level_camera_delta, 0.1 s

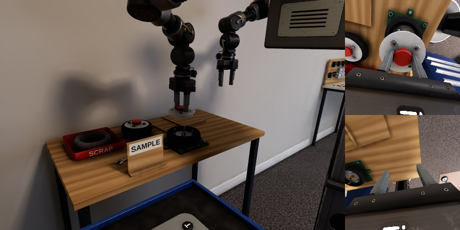R 280 189 1142, 0 100 0, 80 0 60, 70. L 40 249 882, 0 100 0, 63 0 -78, 44. Base. Camera 1255, 0 30 95, 100 -1 0

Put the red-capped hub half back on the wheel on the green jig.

R499499499 L512521509500503500491 B500500500
